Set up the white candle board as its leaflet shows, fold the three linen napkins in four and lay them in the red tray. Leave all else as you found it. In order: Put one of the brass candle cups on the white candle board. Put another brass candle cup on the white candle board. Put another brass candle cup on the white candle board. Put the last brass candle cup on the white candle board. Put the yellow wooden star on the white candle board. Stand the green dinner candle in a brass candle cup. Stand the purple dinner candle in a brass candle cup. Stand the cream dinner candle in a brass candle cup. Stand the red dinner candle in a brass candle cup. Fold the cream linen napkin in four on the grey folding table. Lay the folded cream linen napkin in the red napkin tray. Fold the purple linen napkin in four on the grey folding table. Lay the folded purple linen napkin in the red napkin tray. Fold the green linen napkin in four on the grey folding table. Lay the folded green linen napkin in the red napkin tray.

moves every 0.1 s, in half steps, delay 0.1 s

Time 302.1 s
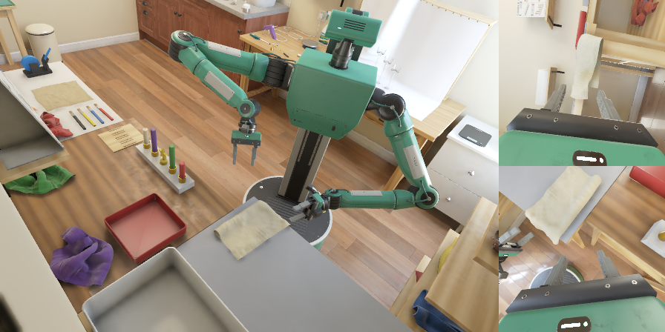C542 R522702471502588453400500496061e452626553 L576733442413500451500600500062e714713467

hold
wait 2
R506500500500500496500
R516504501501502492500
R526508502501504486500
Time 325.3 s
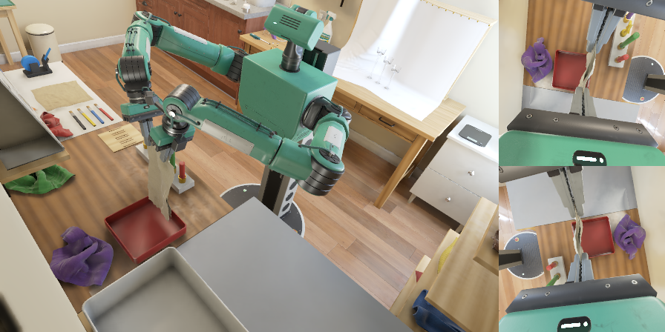C542 R445655432520592468428491431002e420609542 L460653417475596512572509569002e562623388

R515534493 L512532495e511516493
R511540493 L511540493502500498500e511518493
R505540492 L505540492e502524494
R497540490500500498500 L497540490e494522498
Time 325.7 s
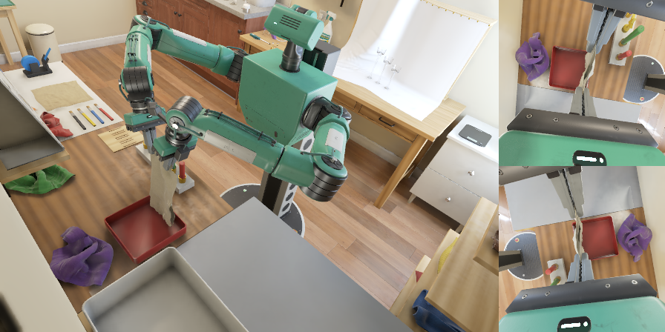C542 R448664430521593468428492431002e420613539 L463662415477596514572507570002e565627386

R489538487 L489538487
R483536485500500502500 L483536485
R479534480 L481534483498500502500
R478530478498500502500e501520480 L479532480496500504500
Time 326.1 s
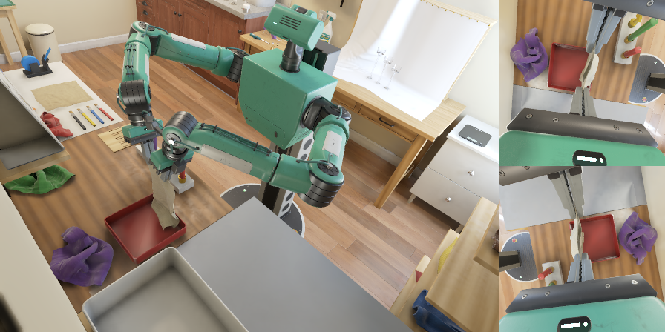C542 R445672427521593469428493431002e419617537 L460670412477596514572507569002e564631386

R478528478496500504500e504514478 L478530478
R478526478496500504500 L478528476498498504500
R476528478496500504500 L478528476496498504500
R476530478 L478528478496500504500
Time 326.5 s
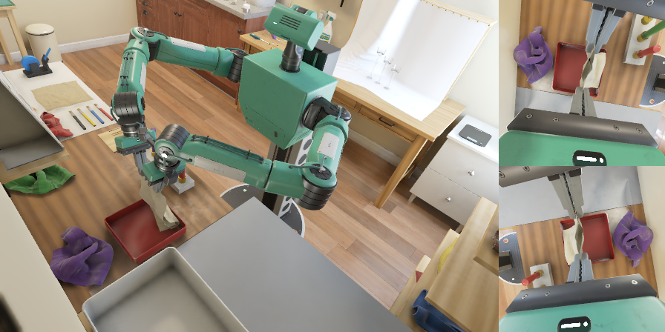C542 R440679422519592467428490431002e420621533 L455677407474596512571510569002e561634387

R478528478498500504500 L476528478496500504500
R478528476496500504500 L478528478
R478528476496500504500 L480528476498500504500
R476526478496500504500 L478528476496500504500e483514507
